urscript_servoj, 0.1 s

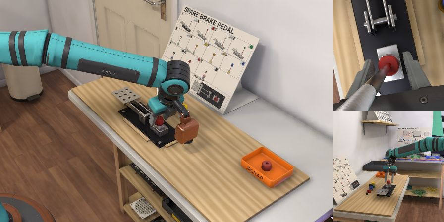R joints 53 12 95 21 87 54, 515 -478 71, 15 39 -91, 93 -37 0, 45. Camera -416 -1116 887, 69 45 -57, 54 -84 -1
servoj([0.9328, 0.2017, 1.6657, 0.3686, 1.5172, 0.9465])
rq_move(151)

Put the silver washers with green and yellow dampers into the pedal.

servoj([0.9324, 0.2001, 1.6575, 0.3684, 1.5262, 0.9504])
